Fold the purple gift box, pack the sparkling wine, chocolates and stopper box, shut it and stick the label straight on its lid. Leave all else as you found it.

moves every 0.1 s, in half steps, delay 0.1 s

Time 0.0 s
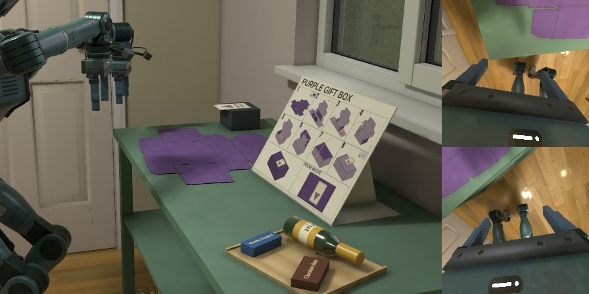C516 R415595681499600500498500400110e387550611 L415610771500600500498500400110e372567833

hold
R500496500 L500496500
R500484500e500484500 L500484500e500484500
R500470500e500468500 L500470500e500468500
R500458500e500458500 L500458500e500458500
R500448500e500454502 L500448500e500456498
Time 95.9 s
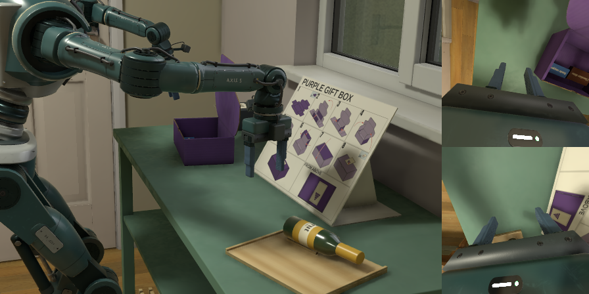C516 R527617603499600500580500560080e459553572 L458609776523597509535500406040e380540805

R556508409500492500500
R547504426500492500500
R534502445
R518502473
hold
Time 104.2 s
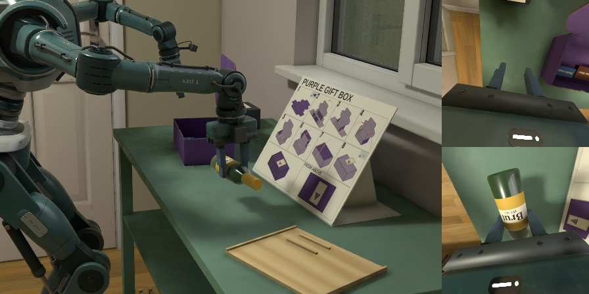C516 R504620616507600502589493545047e431555586 L462609785524597505520500402040e389541827

B498512496
B499508497
hold
hold
hold
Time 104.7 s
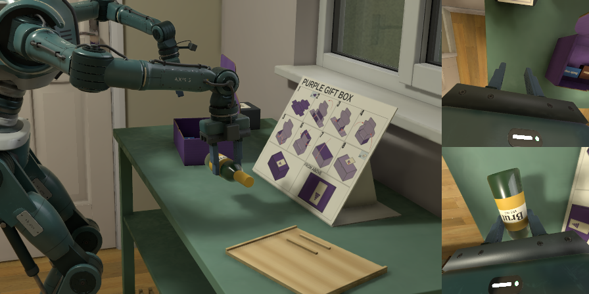C516 R502620618507600501590493544047e429555588 L462609788524597505518500402040e389541830

hold
hold
R495494521500502498500
R489490547501504496500
R484486574501506494500
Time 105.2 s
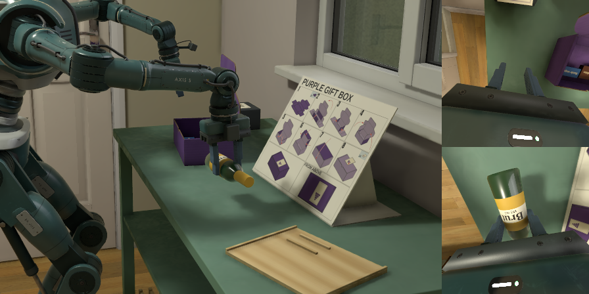C516 R501620621508600502590492543047e429555588 L462609788524597505519500402040e389541830

R482484592502508492500
R482484603502508492500
R481486605504508493500
R481486605504506493500e530500530
R482488603504506493500e533500535
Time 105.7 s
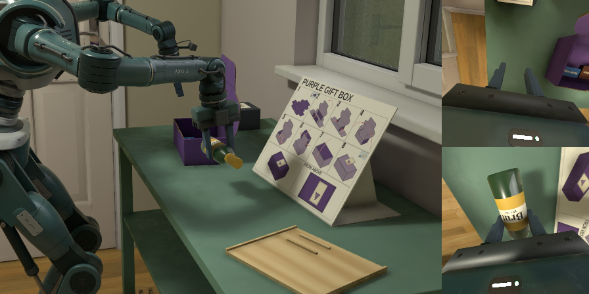C516 R496616647514599503592486536047e435556594 L462609788524597505519500402040e389541830

R481486605504506493500e535504541
R481488605504508493500e538506548
R481488605504508493500e539508554
R481490605504506493500e539506561
R481490605504506493500
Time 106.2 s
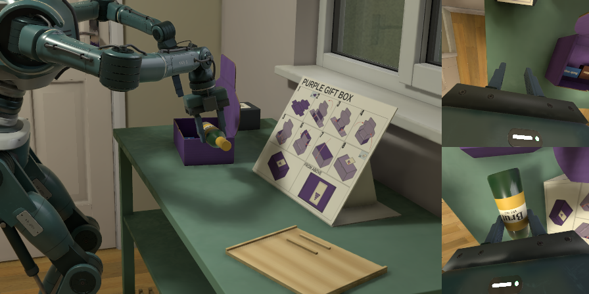C516 R491613675521598504593479529047e445557608 L462609788524597505519500402040e389541830

R482490603504506493500
R482492603504506493500
R481494605504506493500
R481494605504506493500
R481494605504506493500e522500591
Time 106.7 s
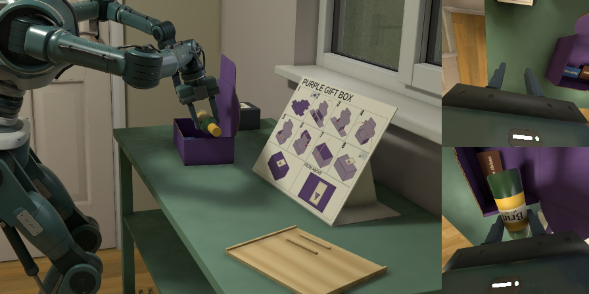C516 R486612703528596505593472523047e454560629 L462609788524597505519500402040e389541830

R482496603504506493500e516498590
R483496599504506493500e509502591
R485498583503504495500e504502579
R488498559503502497500
R493498531
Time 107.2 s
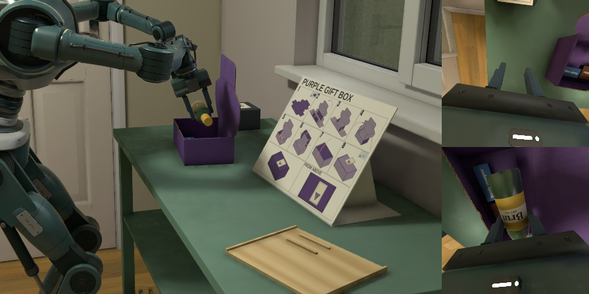C516 R482612728533594506593467518047e456560650 L462609788524597505519500402040e389541830

hold
hold
hold
R506520501
R512544503
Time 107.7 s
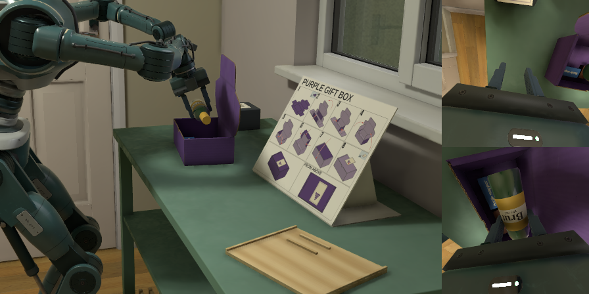C516 R481612730533594507592466517047e456561652 L462609788524597505518500402040e389541830

R519566505
R525572506500498498500
R529570507
R529562507
R522548503
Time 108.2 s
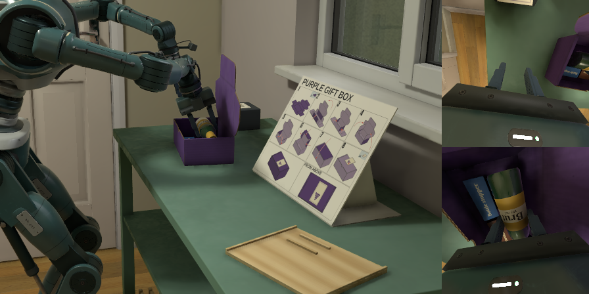C516 R488630732534594507592466518047e453570655 L462609788524597505519500402040e389541830

R512534503500500500510
R506516501500500500508
hold
hold
hold
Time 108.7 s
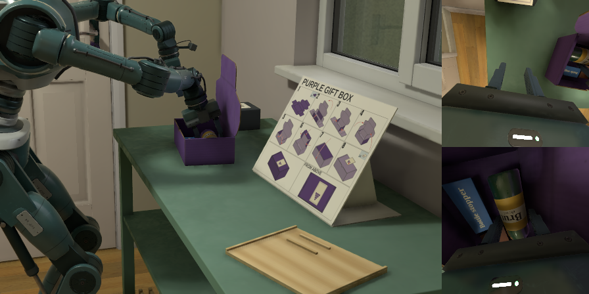C516 R490637732534594507592466518055e452572657 L462609788524597505519500402040e389541830

R498500500
hold
hold
hold
R492480498 L511488498488492499500
R484456496 L519478496477482501503
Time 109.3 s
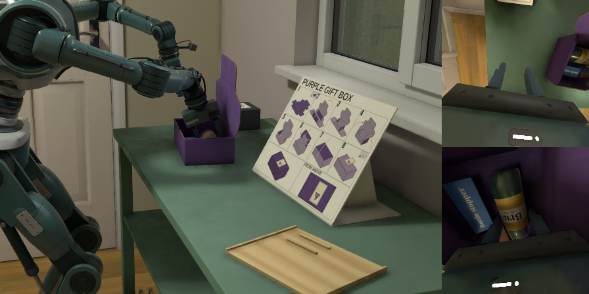C516 R490636732533594507592466518055e452571656 L462609788524597504519499402040e389541830

R478430497e513462487 L522474495473478502500
R473416494 L522474493471476501500
R470406487 L524474495469476501500
R473408475503500503496 L522476495471476501500
R487426450510500509500 L520476494470478503500
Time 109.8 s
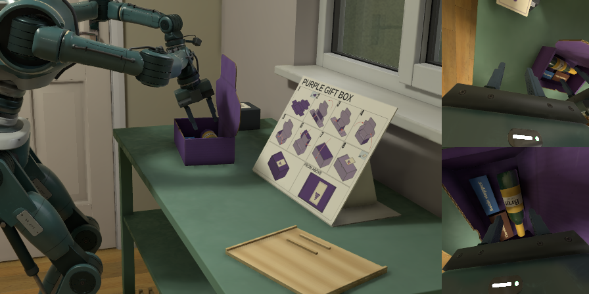C516 R483615730534594507592466518054e456561649 L468602786524596483539474412043e388542831

R500448422515498514497 L520476492470478505503
R509462408516496518500 L520478492471478508500
R512466406518496519497 L518480494471478508500
R512464406519496517500 L516480493471480508500
R510464406519496517497e464488399 L516480493471480510500
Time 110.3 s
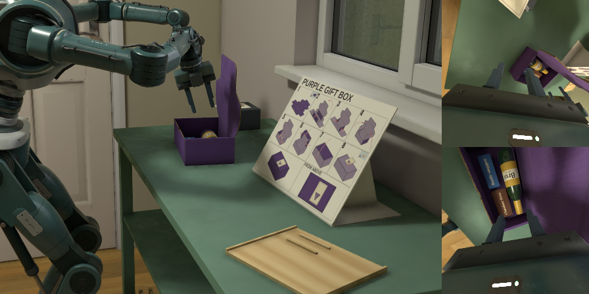C516 R484602708521595522596475516045e451559621 L473596785524589462558456432046e388544830

R512464406518496519500 L516480492471480512500
R517464410518496519500 L516482492471480512503
R532468423520496519500 L514482493471480512500
R553470441524496522500 L514482493471482512500
R577474471526496522500 L516484492470482513500e509504496
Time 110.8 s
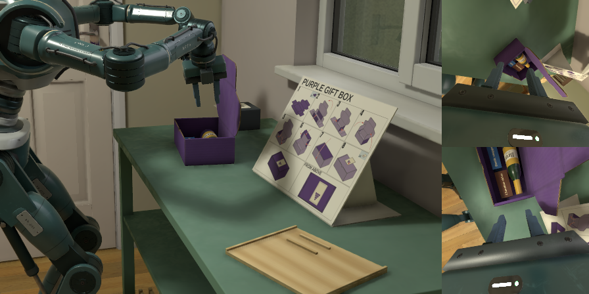C516 R490592685504591540598489517042e443557604 L477590782524579443574447458049e390546830

R588482500524496522500 L517486490470482515500
R579488513519496517500 L514486491472484516500
R556492513512496511500 L512486491472484516503
R531496507505498505500 L513484489471484518500
L515486487471486518500
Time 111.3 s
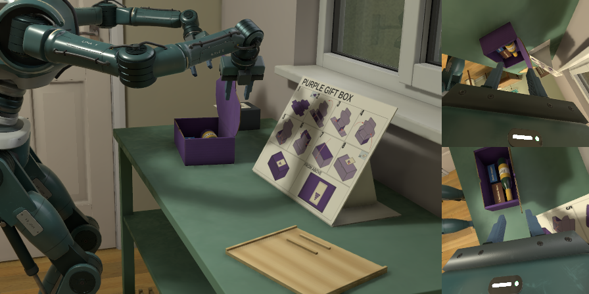C516 R509588685488582556598502519042e451556619 L481586780523564427586451485052e394549828

L515488487471488518500
L515486487471488520500
L518486486471488520500e522526487
R500500500 L518488486471490520500e518540484
L518490484472492522500e522544478
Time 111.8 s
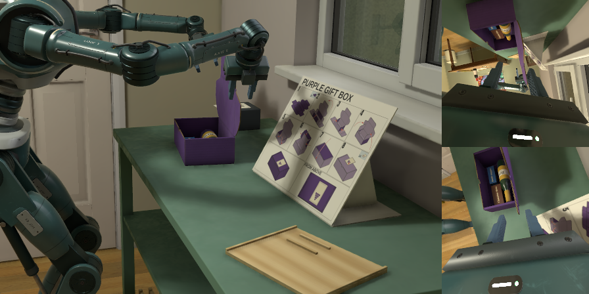C516 R509588685488582556598502519042e451557619 L486583776522547414594467506052e399555824

L518490484472492522500e522542476
L518490484472492522500e520540476
L521490482470492522500e525538473
L523490479472494522500e526534467
L523492473475496521500e529530466
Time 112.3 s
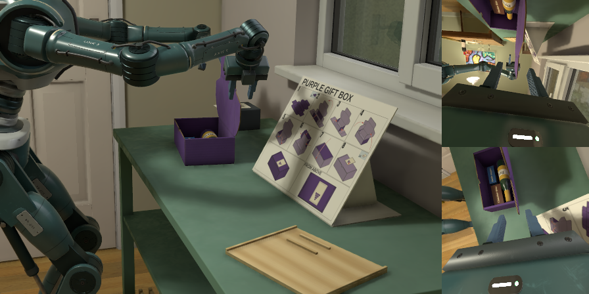C516 R509588685488582555598502519042e451556619 L491580772520526406598491519052e405566817

L519496463482498514500e521526472
L514498456490498508500e513524478
L509498471
L502500490
hold
